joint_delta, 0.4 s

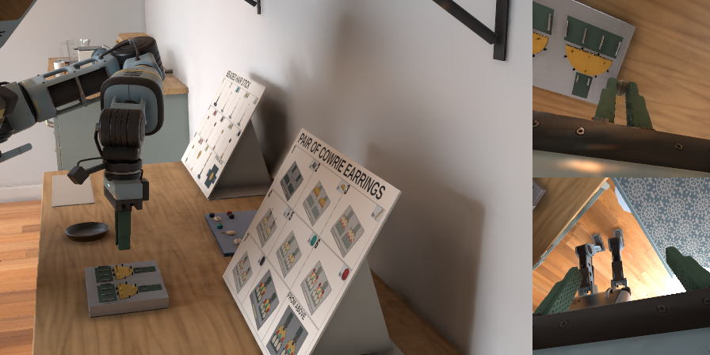R joints 149 52 -76 134 -50 102 -90, 290 -198 251, 0 0 -100, 0 -100 0, 110. L joints 142 43 -114 126 -77 73 114, 393 165 61, -5 -4 -100, -59 81 0, 14. Torso joints 376. Base. Camera 983 -1059 530, -24 94 -26, 97 25 -2

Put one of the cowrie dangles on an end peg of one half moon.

R499501499501499499500500 L469426515504486475512496 T501 B500500500
